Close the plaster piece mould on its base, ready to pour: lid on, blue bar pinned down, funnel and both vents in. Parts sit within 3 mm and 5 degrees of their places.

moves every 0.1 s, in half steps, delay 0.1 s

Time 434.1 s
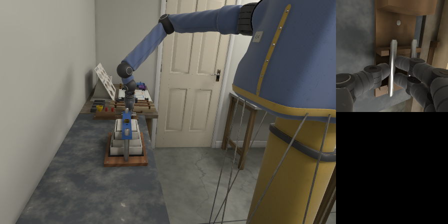C519 R443629592491587549483450585005t500486676i515513677m485513678e498481615

R501450482
R498436464
R493428436
R490426412
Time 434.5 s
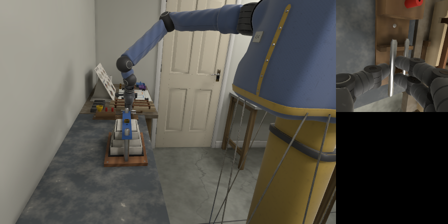C519 R443619587491587548484451585005t500486676i515513678m485513678e499477616

R488432395
R486440390500500500500e439468429
R486446388e430448409
R487448386e435454409
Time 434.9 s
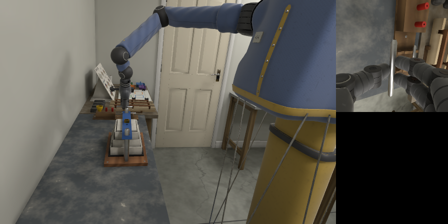C519 R439605563490587548483451585005t500486676i515513678m485513678e486468601

R487452384500500500500e441464408
R487458384e444466403
R487464384e447468400
R487472384500500500500e450470392
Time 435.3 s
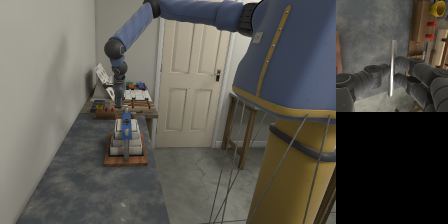C519 R436596539490587548483451585005t500486676i515513678m485513678e473459580

R490490397e455468389
R491506421e464466398
R495514451e477476427
R500518479e488494461
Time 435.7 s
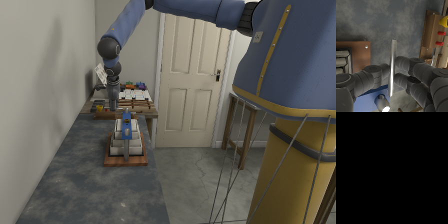C519 R434597522490587549483450585005t500486676i515513678m485513678e466453562

R503512497e496502486
hold
R502496499
hold
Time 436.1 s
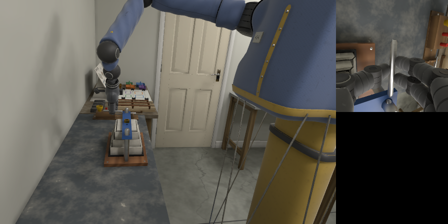C519 R434599521490587548483451585005t500486676i515513678m485513678e465452557

hold
hold
R508498500501500498500
R516500502501500496500
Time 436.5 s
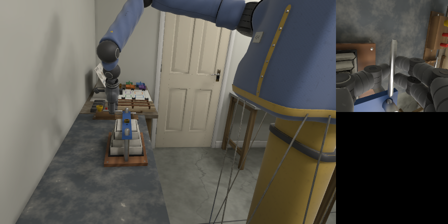C519 R434599521490587548483451585005t500486676i515513678m485513678e465452557

R518500503
R516498501
R515496500
R515496500
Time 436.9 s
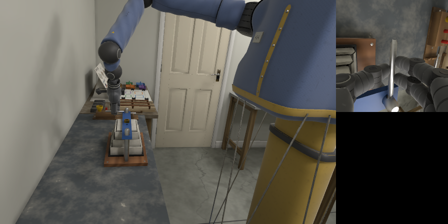C519 R437600522492587548482451585005t500486676i515513678m485513678e465452557

R516496501
R518496501
R518496501
R516498501
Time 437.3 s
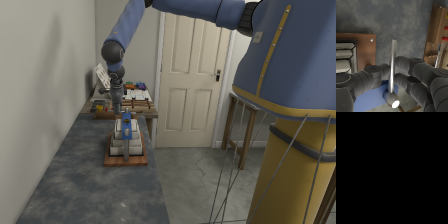C519 R440599522491587548482451585005t500486676i515513678m485513678e465452558

R513498499
hold
R502496499
hold
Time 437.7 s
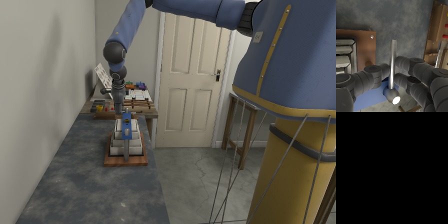C519 R442600523491587548482451585005t500486676i515513678m485513678e465452559

Rt500510496i500492497m500492497
Rt500504499i500497499m500497499
Rt500499500i500501500m500501500
Rt500498500i500502500m500502500
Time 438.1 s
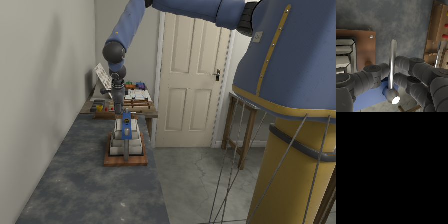C519 R441600523492587548482451585006t500485677i515514678m485514678e465452559

Rt500497500i500503500m500503500
Rt500496500i500504500m500504500
Rt500495500i500505500m500505500
hold
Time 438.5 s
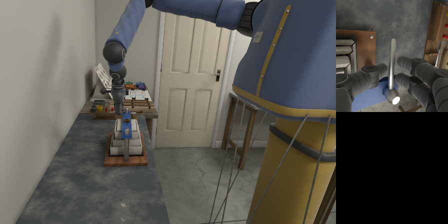C519 R441600523492587548482451585015t500480677i515518678m485518678e465452559

hold
hold
hold
R495496495
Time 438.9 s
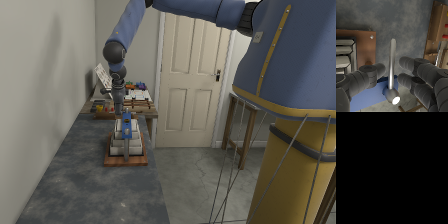C519 R441600523492587548482451585019t500478677i515520678m485520678e465452559

R486496492
R470496487
R456498485
R448498485
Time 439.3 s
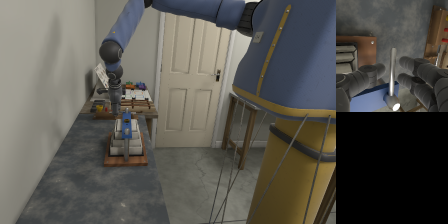C519 R437599521492587548482451585019t500478677i515520678m485520678e465453557

R449498490e493504479
R456496494
R465494500
R479496509
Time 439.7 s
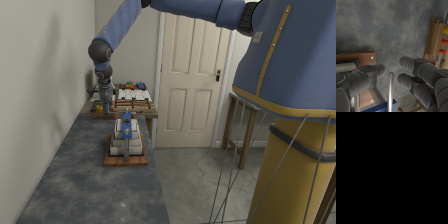C519 R426600519492587549482451585019t500478677i515520678m485520678e463453553

R492498514
R499498510
hold
hold
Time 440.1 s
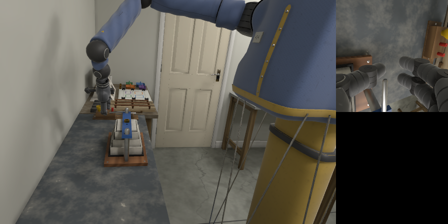C519 R424600522492587548482451585019t500478677i515520678m485520678e464453554

hold
hold
R503496505
R505498512
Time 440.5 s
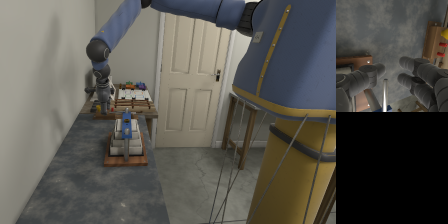C519 R424600522492587548482451585019t500478677i515520678m485520678e464453554

R506498516
R506496514
R510496509
R513496504
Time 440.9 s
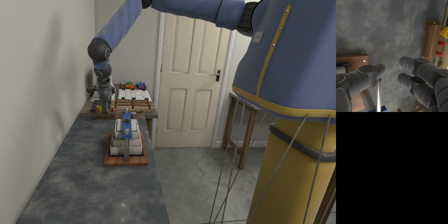C519 R424600525492587548482451585019t500478677i515520678m485520678e465453557

R518494501
R523492500
R527492499
R532492499
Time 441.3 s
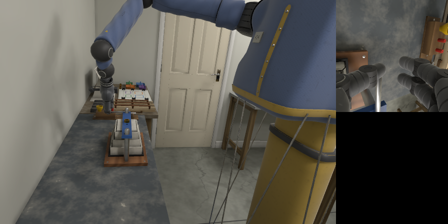C519 R428599526491587548482451585019t500479676i515520678m485520678e465452559

R527490499t500499500
R521490500
R515492498
R511494499
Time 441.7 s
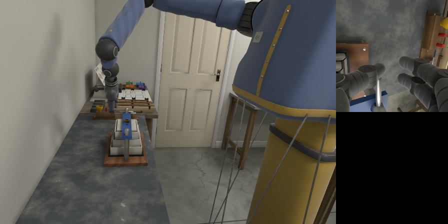C519 R432598526491587548482451585020t500478676i515520678m485520678e466451560

hold
R504496499
hold
hold
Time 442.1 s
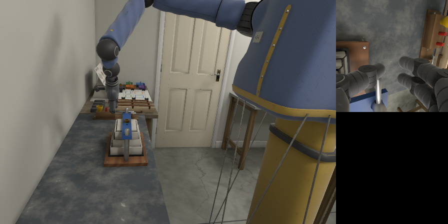C519 R433598526492587548482451585020t500478676i515520678m485520678e466451561

R504496499
R506494500
R510494501
R515496500
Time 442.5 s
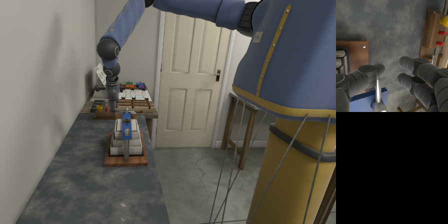C519 R434597526492587548482451585020t500478676i515520678m485520678e466451561

R515496500
R511496499
hold
R504498499
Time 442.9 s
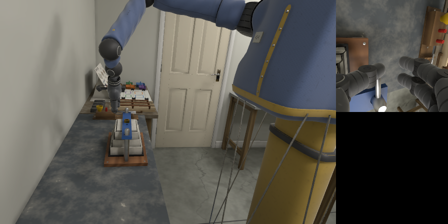C519 R436597526491587548482451585020t500478676i515520678m485520678e467451562

hold
hold
R495494496
R487488496
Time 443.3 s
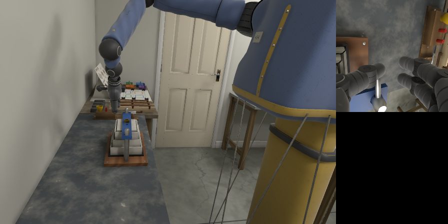C519 R436597526492587548482451585020t500478676i515520678m485520678e467451562

R490478506e505486505
R500470521
R509476548
R512488574
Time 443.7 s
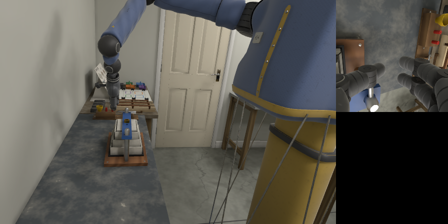C519 R434593529491587548482451585020t500478676i515520678m485520678e468448563

R514506598
R512518605
R513526608e539514582
R514530606
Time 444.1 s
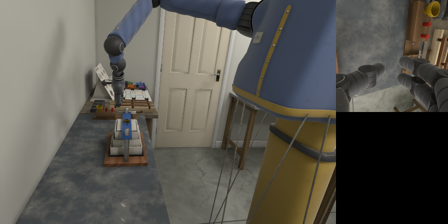C519 R436596550492587548482451585020t500478676i515520678m485520678e475448580

R514530604
R514536604
R514538604e555556591
R513540601e569578603
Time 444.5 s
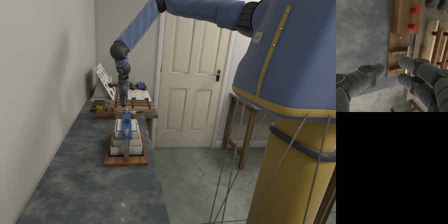C519 R438603572492587548482451585020t500478676i515520678m485520678e484452596

R515542602501502502500e575586600
R513542599e567570579
R511540584e558552560
R509534563e548546545
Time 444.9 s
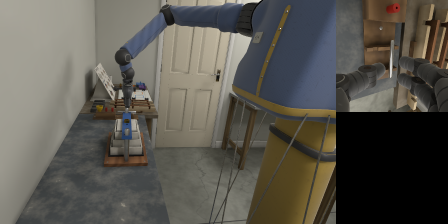C519 R441613594492587549483451585020t500478676i515520678m485520678e498467615

R507526540e529538529
R505520518e513524514
R503506505e505512505
R504498501499500502500e501500504
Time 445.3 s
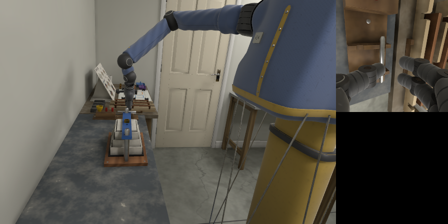C519 R441619602492587549483450585020t500478676i515520678m485520678e505474621

hold
hold
R501508498
R501520496
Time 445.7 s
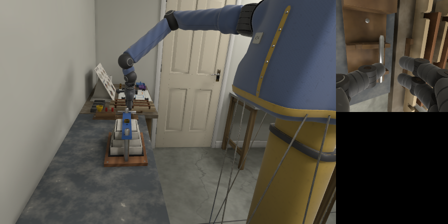C519 R442619602491587549484450585020t500478676i515520678m485520678e505474622

R501534496e495532496
R501538498e499540498
R504536501e501538498
R502524499e497520497
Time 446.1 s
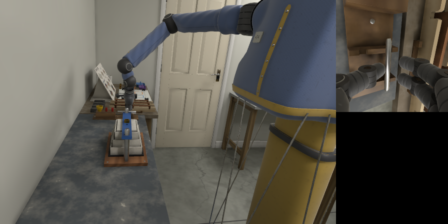C519 R441627602491587549484450585020t500478676i515520678m485520678e504479621

R505510497
hold
hold
hold
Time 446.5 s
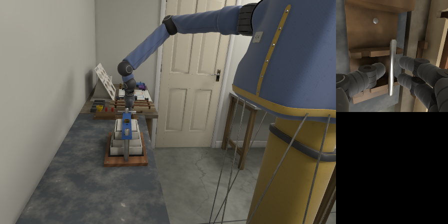C519 R441629602491587549484450585020t500478676i515520678m485520678e504481620

Rt500504500i500496500m500496500
Rt500505500
Rt500505500i500496500m500496500
Rt500505500i500495500m500495500
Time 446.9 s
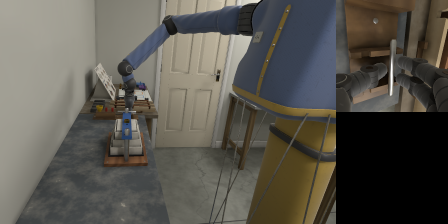C519 R441629602491587549484451585013t500481676i515517678m485517678e504481620

Rt500505500
Rt500505500i500495500m500495500
Rt500501500i500499500m500499500
Rt500505497i500496498m500496498
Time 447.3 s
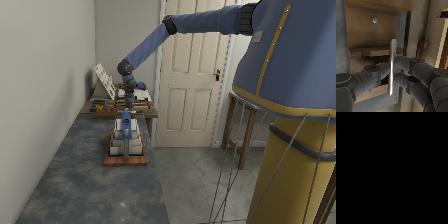C519 R441629602491587549484450585007t500485677i515514679m485514679e504481620

Rt500511495i500492496m500492496
Rt500514493i500489495m500489495
R502494499i500490496
R502484499t500514494
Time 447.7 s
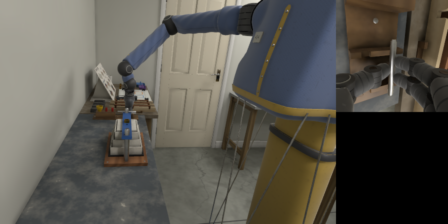C519 R441629602491587549484451585004t500486676i515513677m485513677e504481620

R501472496i500490496
R503450490
R503428482
R503412461
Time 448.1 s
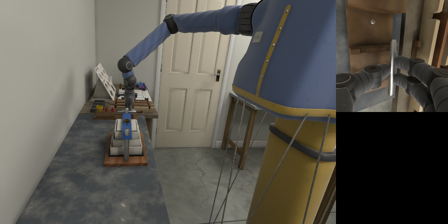C519 R441622601491587549484451585004t500486676i515513677m485513677e505479622

R503408437
R506416414e465470469
R505428402e447470452
R504438391e434458433
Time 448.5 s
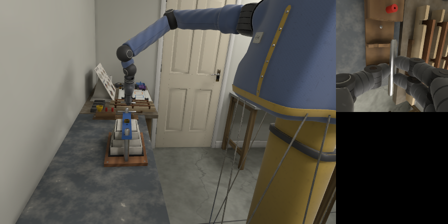C519 R442605587490587548484451586004t500486676i515513677m485513677e504473621

R505448389e429442422
R506456385e424440408
R506460383e428442403
R507464381e430450395
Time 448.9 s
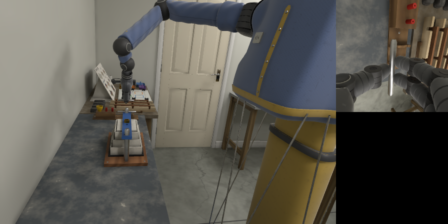C519 R443595565490587549484450585004t500486676i515513677m485513677e490461606

R509468382e436460395
R507472379e442468396
R507476381e447474393
R507478381e453478395
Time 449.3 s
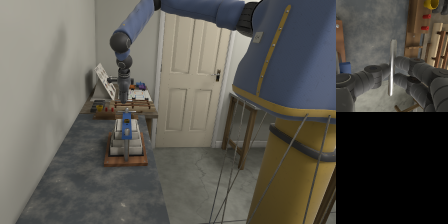C519 R444589537491587549484450585004t500486676i515513677m485513677e473450578

R507480381e459484397
R507484381e463490396
R507486381e467490395
R507488381e472492394
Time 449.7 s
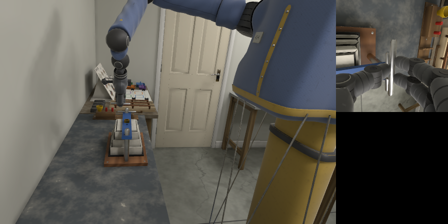C519 R445586515491587549484450585004t500486676i515513677m485513677e467447560

R507492379e475496389
R507494379e480500388
R507498381e484504394
R507502381e488510395
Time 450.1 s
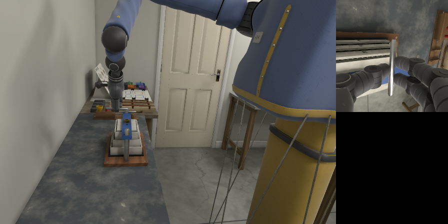C519 R446585490491587549484450585004t500486676i515513677m485513677e461445535

R508508384e492514388
R507518388e501500373
R507526394e505502379
R507536410e510504393
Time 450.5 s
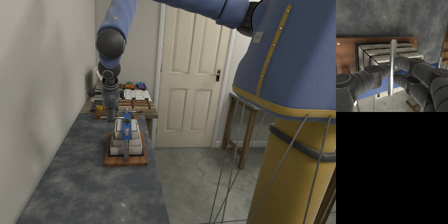C519 R446588465492587549484450585004t500486676i515513677m485513677e460446510

R506546435e513502402
R502540463e512500429
R502526484e507502460
R503514497e502504484
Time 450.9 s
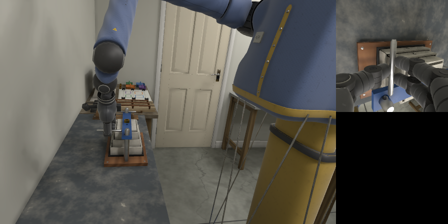C519 R447598453492587549484450585004t500486676i515513677m485513677e463446487

hold
hold
hold
R509500498
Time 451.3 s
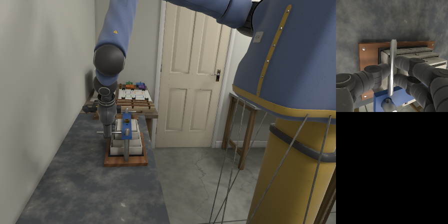C519 R447599454491587549483450585004t500486676i515513677m485513677e463445487

R515502500501500498500
R518502501
R518498501
R516498501
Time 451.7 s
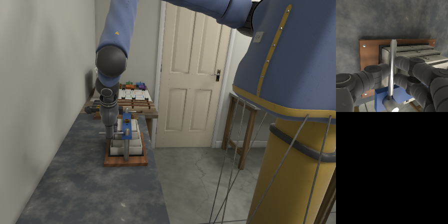C519 R450599454492587549483450585004t500486676i515513677m485513677e463446487

R515496500
R515498500
R516498501
R518498503
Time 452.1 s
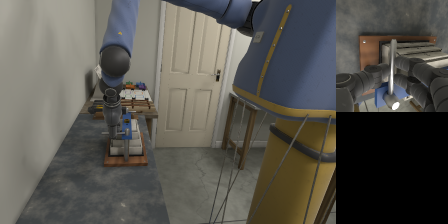C519 R452599454492587549483451585004t500486676i515513677m485513677e462446487

R516496502
R510496501
R506498500
hold
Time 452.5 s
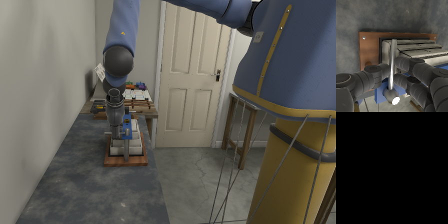C519 R455599455492587549483451585004t500486676i515513677m485513677e462446488

hold
hold
hold
hold
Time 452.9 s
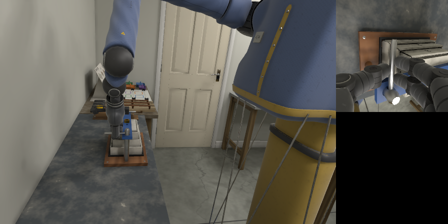C519 R455599455492587549483451585004t500486676i515513677m485513677e462446488

R504498499
hold
hold
hold
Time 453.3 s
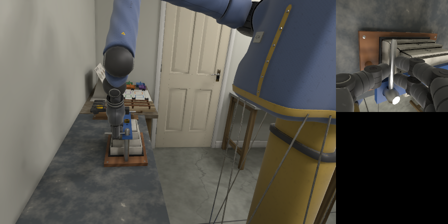C519 R455599455492587549483451585004t500486676i515513677m485513677e462446488

Rt500507497i500495498m500495498
Rt500501500i500499500m500499500
Rt500498500i500501500m500501500
Rt500497500i500503500m500503500
